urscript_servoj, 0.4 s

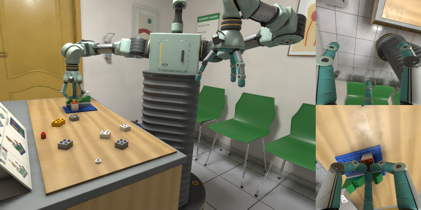R joints 108 97 -117 124 -128 102 -96, 288 -485 75, 0 0 -100, 3 -100 0, 9, tips 0 -13 133, 11 7 133, -11 6 133. L joints 104 44 -87 102 -121 124 -74, 482 226 250, 0 0 -100, 0 -100 0, 142, tips 0 82 147, 71 -41 147, -71 -41 147. Torso joints 338. Base. Camera 1124 149 298, -95 -20 -23, -22 97 6
servoj([1.8924, 1.6995, -2.0341, 2.1573, -2.2384, 1.7749, -1.6821]) # right
rq_move(238) # right
set_thumb([0.000, -0.013, 0.133]) # right
set_index([0.011, 0.007, 0.133]) # right
set_middle([-0.011, 0.006, 0.133]) # right
servoj([1.8190, 0.7660, -1.5260, 1.7856, -2.1039, 2.1654, -1.2832]) # left
rq_move(0) # left
set_thumb([0.000, 0.082, 0.147]) # left
set_index([0.071, -0.041, 0.147]) # left
set_middle([-0.071, -0.041, 0.147]) # left
set_torso([0.338])
set_base([0.000, 0.000, 0.0000])

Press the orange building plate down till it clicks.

servoj([1.8666, 1.6944, -2.0713, 2.1503, -2.2360, 1.7014, -1.6461]) # right
set_index([0.011, 0.006, 0.133]) # right
set_middle([-0.011, 0.007, 0.133]) # right
set_base([0.000, 0.000, -0.0003])
